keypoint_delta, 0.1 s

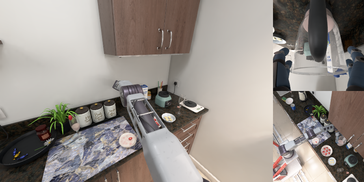R 7 451 891, 68 62 39, -50 1 86, 126, tips 18 -81 143, 18 80 143, -18 80 143, -18 -80 143. Base. Camera 611, 0 40 92, 100 0 0

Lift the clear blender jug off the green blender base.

R505505503500500501500500501t500502501i500497502m500497502r500503502 B500500500
